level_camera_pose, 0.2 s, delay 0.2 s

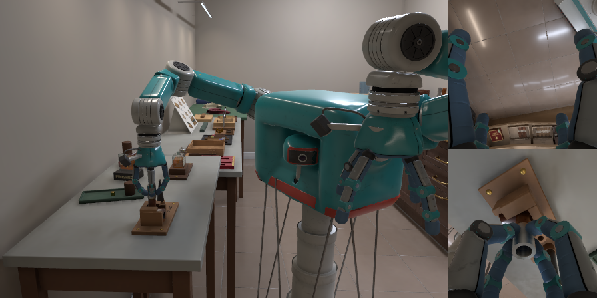R -192 342 904, -1 100 1, -23 -1 97, 15, tips 0 -12 121, 14 0 121, 0 16 122, -14 0 122. L 217 195 464, 0 100 0, -46 0 89, 126, tips 0 73 123, 73 0 123, 0 -73 123, -73 0 123. Base. Camera 441, 0 24 97, 100 0 0
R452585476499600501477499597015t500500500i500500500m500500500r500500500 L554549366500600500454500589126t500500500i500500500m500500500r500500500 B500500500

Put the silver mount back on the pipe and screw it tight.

R452585476500600501479499598014t500499500i501500500m500501500r499500500
